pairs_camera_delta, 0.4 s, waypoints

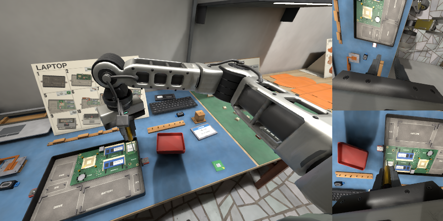R -120 77 391, 0 78 62, -82 36 -45, 16. L -350 134 194, 0 78 63, 30 60 -74, 37. Base. Head -17 39. Camera 422, 0 -78 -63

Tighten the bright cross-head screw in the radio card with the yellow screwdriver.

R: position x=+0 y=+3 z=+2 rotation rx=+0.2 ry=+43.2 rz=+34.9 grip=-16 | L: position x=+0 y=+0 z=+0 rotation rx=+0.2 ry=-0.4 rz=-0.2 | base forward=-1 left=+0 turn_left=+0.0 | head pan=+0.4 tilt=+0.0
